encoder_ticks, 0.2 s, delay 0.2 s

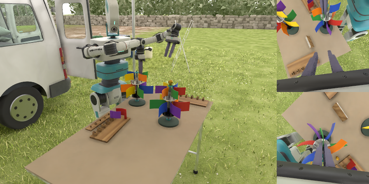R joints 101 5 -87 101 -78 92 39, 343 52 1046, 0 1 -100, 84 -54 0, 5. L joints 114 74 -89 94 -57 104 -63, 399 341 1159, -3 -42 -91, -100 5 1, 38. Torso joints 403. Base. Camera 1439 -1085 1527, -65 66 -38, 71 70 -1
3201,2107,1061,3194,1156,3092,2490,5,3348,2892,1035,3121,1402,3230,1336,38,403,0,0,2048

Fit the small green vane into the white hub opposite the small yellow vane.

3191,2096,1074,3204,1149,3102,2318,0,3348,2892,1035,3121,1402,3230,1336,38,403,0,0,2048
